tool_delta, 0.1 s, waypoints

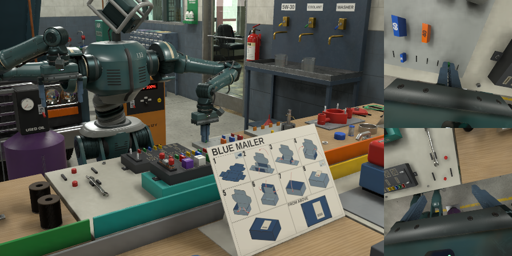R -431 306 1320, 0 100 -1, -84 0 -54, 110. L 54 548 1641, 1 100 0, -84 0 -54, 4. Base. Camera 1431, 0 29 96, 100 0 0

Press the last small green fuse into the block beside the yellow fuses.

R500499500 L500500492500500499496 B500500500
